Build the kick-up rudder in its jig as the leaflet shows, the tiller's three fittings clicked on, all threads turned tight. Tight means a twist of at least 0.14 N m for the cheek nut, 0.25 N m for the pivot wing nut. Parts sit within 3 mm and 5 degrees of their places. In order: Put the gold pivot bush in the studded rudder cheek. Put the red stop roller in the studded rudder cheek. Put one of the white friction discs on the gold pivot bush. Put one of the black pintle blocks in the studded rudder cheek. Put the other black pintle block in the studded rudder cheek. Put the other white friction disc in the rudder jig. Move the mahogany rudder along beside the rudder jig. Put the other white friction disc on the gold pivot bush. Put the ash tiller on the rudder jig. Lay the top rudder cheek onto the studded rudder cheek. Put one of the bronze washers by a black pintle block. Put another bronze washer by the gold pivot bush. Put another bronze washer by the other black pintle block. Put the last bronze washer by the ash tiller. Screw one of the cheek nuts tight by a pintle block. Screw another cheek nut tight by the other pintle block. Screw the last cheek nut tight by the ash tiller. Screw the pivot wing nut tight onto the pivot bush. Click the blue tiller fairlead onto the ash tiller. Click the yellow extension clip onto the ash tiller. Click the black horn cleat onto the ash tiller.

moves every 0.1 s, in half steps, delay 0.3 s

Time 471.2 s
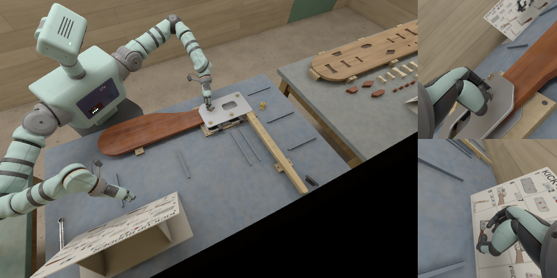C559 R414688299500600500596500472008t515524591i514555592m505536562e321658286 L491696416500594466473533590000t517463568i513450607m505464562e449643512

L499474498
L498462501513500499500i505517489
L496456502529500500500
L498452496542500501500i500498501
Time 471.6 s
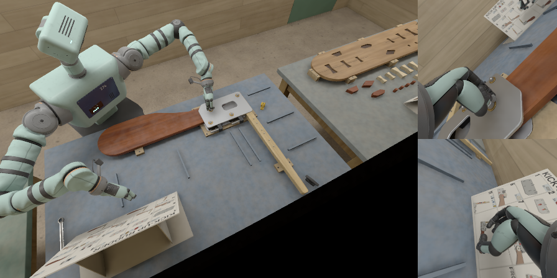C559 R414688299500600500596500472008t515524591i514555592m505536562e321659286 L492695412500594466472533590000t517464568i516468601m505464562e451645510

L501454493548500500500i498490505
L502468495533500500500i498488506
L499486498513500499500i499494503
Li499497501
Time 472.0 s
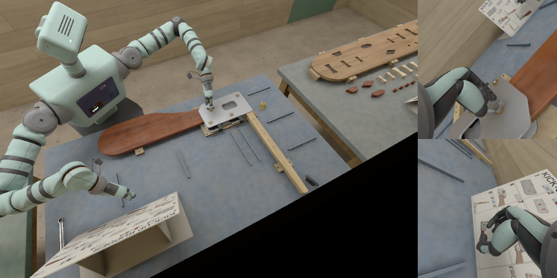C559 R414688299500600500596500472008t515524591i514555592m505536562e321659286 L492685412500600494473505596000t517464568i516470600m505464562e457641504

Li500498501
Li500499501
hold
Li499498501
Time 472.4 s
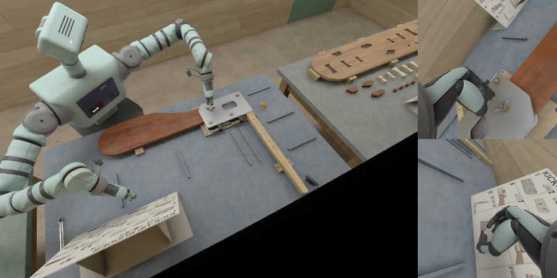C559 R414688299500600500596500472008t515524591i514555592m505536562e321659286 L493684412500600500472500596000t517463568i515463604m505464562e458641502

L498496501i499498501
hold
Rt500497503i499503504
Rt500488511i498514512
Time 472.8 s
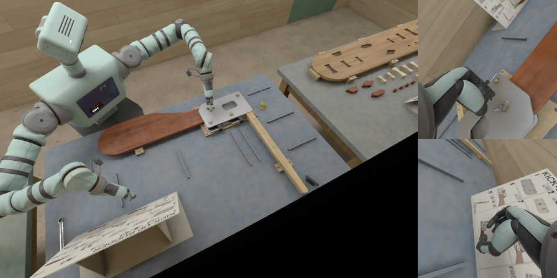C559 R414688299500600500596500472008t515524591i514555592m505536562e321659286 L493684412500600500473500596000t517463568i514460605m505464562e458641502

Rt500477514i497526513
Rt499471510i499527508
Rt499477503i501520500
Rt498487499
